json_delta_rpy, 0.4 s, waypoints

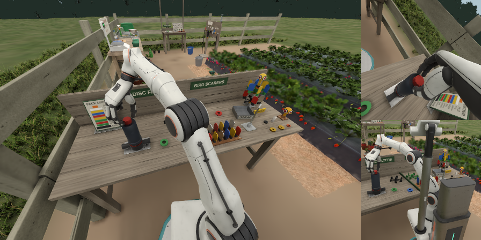R 514 407 248, 0 0 -100, -69 72 0, 48, tips 22 32 177, 34 101 178, 9 101 178, -14 57 94, -30 55 84. Base. Camera 25 153 670, 73 -4 -68, -6 -100 0

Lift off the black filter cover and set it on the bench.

{"arm": {"position": {"x": 0.0, "y": 0.0, "z": -4.0}, "rotation": {"roll": 0.4, "pitch": -0.3, "yaw": -23.0}, "grip": 0.36, "thumb": {"thumb_x": 0.1, "thumb_y": 0.1, "thumb_z": 0.0}, "index": {"index_x": 0.0, "index_y": 0.1, "index_z": 0.0}, "middle": {"middle_x": 0.0, "middle_y": 0.3, "middle_z": 0.5}, "ring": {"ring_x": -0.1, "ring_y": 0.3, "ring_z": -0.2}, "little": {"little_x": -0.5, "little_y": 0.7, "little_z": -0.1}}, "base": {"forward": 0.2, "left": -0.3, "turn_left": 0.0}}
